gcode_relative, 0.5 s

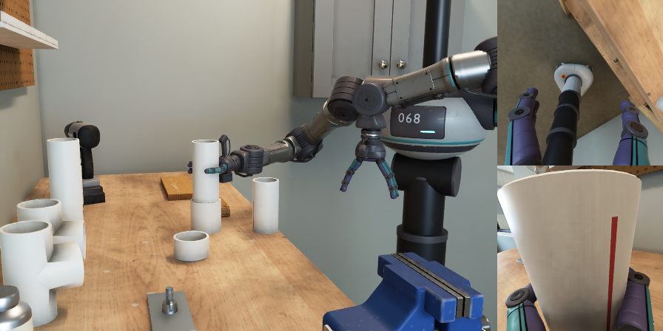R 291 -430 146, 98 -21 -1, -21 -98 0, 43, tips 0 -28 94, 8 26 96, -8 26 96. L 272 -46 142, 0 0 -100, 0 -100 0, 83, tips 0 50 96, 8 -49 97, -8 -49 97. Camera 1221 254 362, -85 -50 -18, -51 86 0

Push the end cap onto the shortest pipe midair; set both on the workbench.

T1 G91 G1 X-13.5 Y2.8 Z0.3 A0.0 B0.0 C0.0 S79.6
T1 M100 (thumb) 0.0 -18.0 1.3
T1 M100 (index) 0.0 19.1 0.9
T1 M100 (middle) 0.0 18.9 0.9
T2 G91 G1 X0.0 Y-0.1 Z0.0
